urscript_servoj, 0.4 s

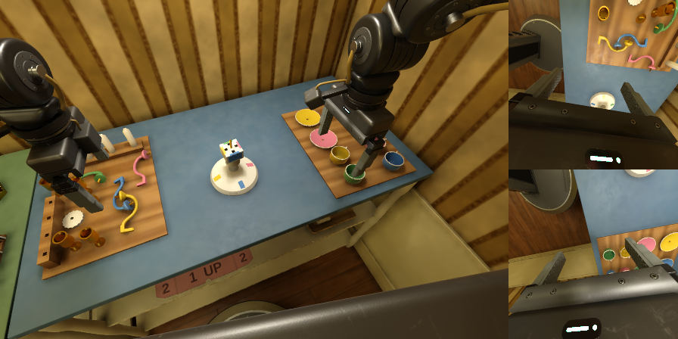R joints 126 36 -111 131 -71 22 -100, 410 -234 1020, 0 0 -100, 97 23 0, 110. L joints 132 34 -121 131 -63 22 100, 411 234 1020, 0 0 -100, 99 12 0, 110. Torso joints 692. Base. Camera 122 -12 1379, 59 -9 -80, -16 -99 0
servoj([2.1961, 0.6285, -1.9459, 2.2926, -1.2468, 0.3792, -1.7443]) # right
rq_move(0) # right
servoj([2.2989, 0.5888, -2.1067, 2.2890, -1.1062, 0.3839, 1.7457]) # left
rq_move(0) # left
set_torso([0.692])
set_base([0.000, 0.000, 0.0000])

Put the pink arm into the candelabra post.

servoj([2.1942, 0.6275, -1.9469, 2.2898, -1.2467, 0.3785, -1.7464]) # right
servoj([2.2220, 0.5814, -2.1514, 2.1636, -1.1123, 0.3399, 1.3874]) # left
rq_move(93) # left
set_base([0.000, 0.000, 0.0002])
